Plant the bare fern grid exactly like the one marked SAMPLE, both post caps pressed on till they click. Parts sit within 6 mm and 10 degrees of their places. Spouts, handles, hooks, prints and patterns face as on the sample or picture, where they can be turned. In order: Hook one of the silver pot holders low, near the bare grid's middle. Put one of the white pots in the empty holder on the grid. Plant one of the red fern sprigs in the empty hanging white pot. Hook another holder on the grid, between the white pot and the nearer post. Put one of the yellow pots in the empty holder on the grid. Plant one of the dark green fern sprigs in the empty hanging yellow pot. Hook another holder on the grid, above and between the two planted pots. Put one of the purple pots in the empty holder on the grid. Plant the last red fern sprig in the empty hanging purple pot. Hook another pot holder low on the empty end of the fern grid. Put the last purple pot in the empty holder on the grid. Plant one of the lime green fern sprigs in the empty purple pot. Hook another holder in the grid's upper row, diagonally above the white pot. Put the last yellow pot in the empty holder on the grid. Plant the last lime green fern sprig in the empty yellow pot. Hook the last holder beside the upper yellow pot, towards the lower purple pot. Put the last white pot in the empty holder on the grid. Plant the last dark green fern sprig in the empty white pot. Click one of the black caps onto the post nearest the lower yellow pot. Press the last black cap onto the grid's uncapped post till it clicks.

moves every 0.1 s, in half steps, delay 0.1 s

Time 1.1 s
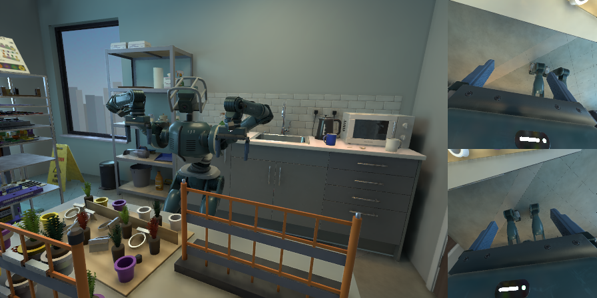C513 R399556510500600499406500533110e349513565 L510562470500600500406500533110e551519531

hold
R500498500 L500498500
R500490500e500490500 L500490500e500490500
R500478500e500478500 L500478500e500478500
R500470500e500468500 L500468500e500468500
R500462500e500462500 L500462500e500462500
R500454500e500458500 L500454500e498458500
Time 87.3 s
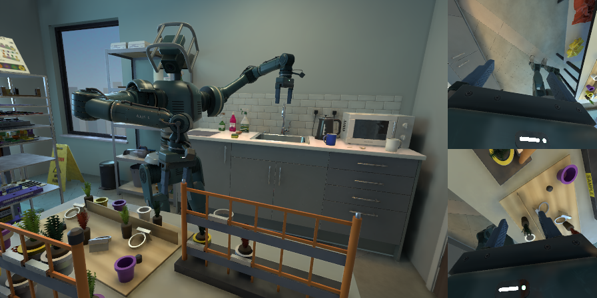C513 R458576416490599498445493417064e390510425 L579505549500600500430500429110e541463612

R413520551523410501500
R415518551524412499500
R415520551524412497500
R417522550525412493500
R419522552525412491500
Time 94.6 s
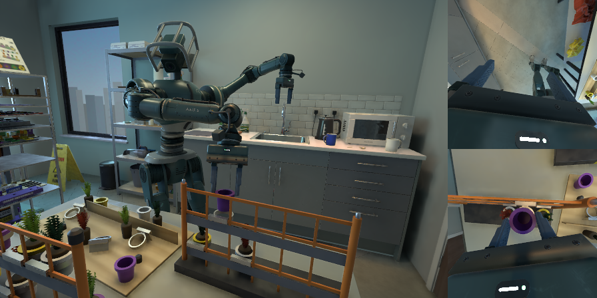C513 R502564385495592461401500513053e434509431 L579505549500600500430500429110e541463612

R497530497
R497538497
R500536498
R500534498
R500532498
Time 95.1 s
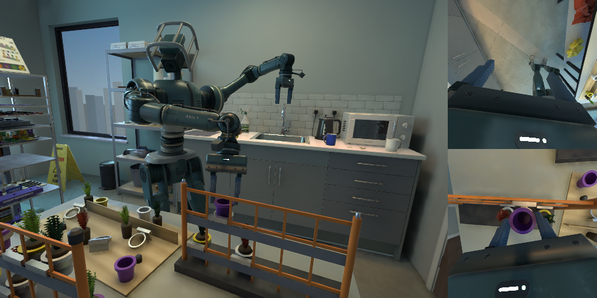C513 R502571385495592461401500513053e435513431 L579505549500600500430500429110e541463612

R500526500
R500516500
hold
hold
hold
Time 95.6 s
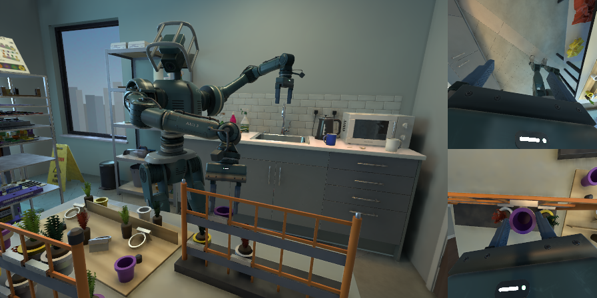C513 R502577384495592461401500513053e435516432 L579505549500600500430500429110e541463612

R500504500500500500512
hold
hold
R500498500
hold
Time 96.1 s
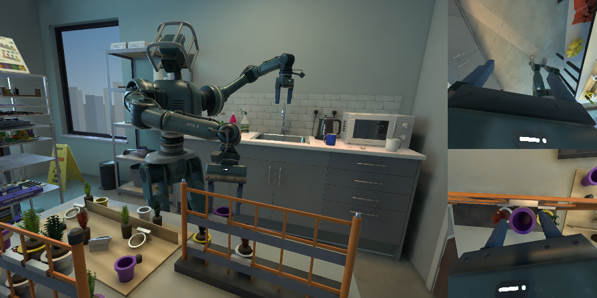C513 R502578384495592461401500513065e435516432 L579505549500600500430500429110e541463612

hold
hold
R500488500
R498474500
R491470508500502500500
R479472519500504500500
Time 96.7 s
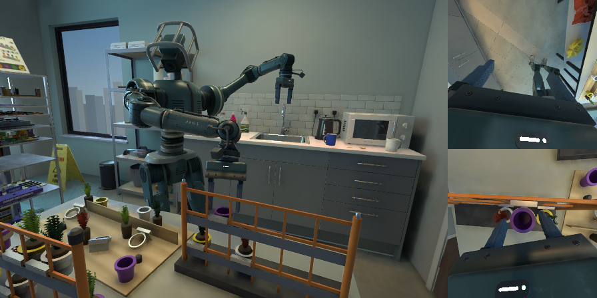C513 R501574385495592461401500513065e433514431 L579505549500600500430500429110e541463612

R456476534500508500500e444482477
R432482545500512500500e425484473
R412492549498514502500e411490476
R400500548498514502500
R391510544499514504500
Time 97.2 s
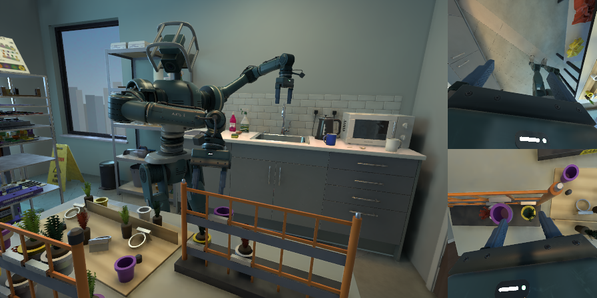C513 R488569394492592461402500521065e418511426 L579505549500600500430500429110e541463612

R385514537499514504500
R381516529499516504500
R382518523498516502500e402496509
R381520517497516503500
R380520513497516503500
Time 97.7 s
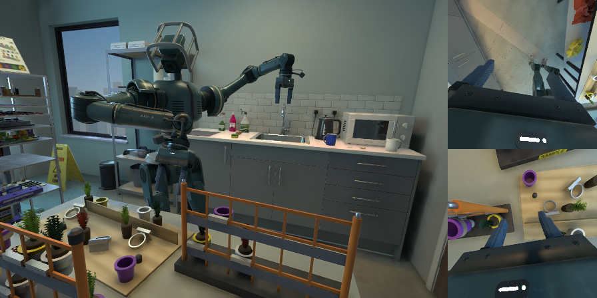C513 R457572404484590460406499534065e391511425 L579505549500600500430500429110e541463612

R379522509497516503500
R381522507497516503500
R383524507497516503500
R383524507495516503500
R384524504494516501500
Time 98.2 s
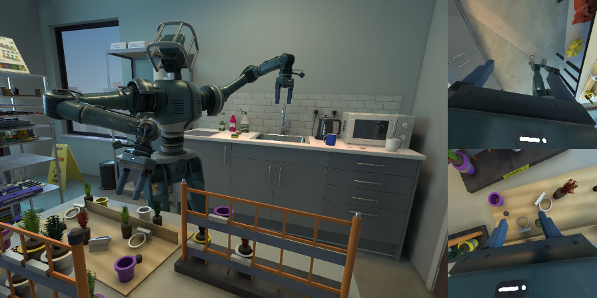C513 R423578406477588460412499548065e364510434 L579505549500600500430500429110e541463612

R386526504494516501500
R393530504494514501500
R407532503494512501500
R433532502497510503500
R459530500498506502500
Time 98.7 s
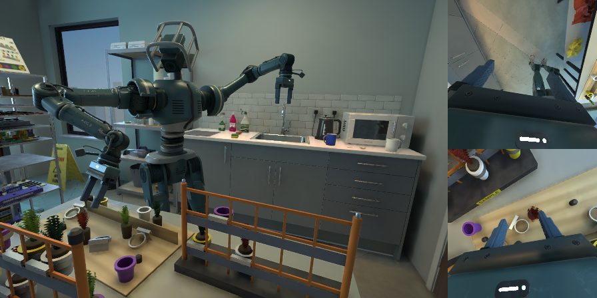C513 R394586408470586458420501560065e346504448 L579505549500600500430500429110e541463612

R482518500
hold
hold
hold
R502500500500500500485
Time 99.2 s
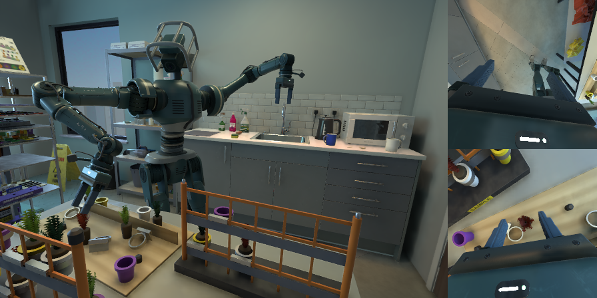C513 R388590408468585458421501562065e345503449 L579505549500600500430500429110e541462612

hold
hold
hold
hold
hold
R500520500
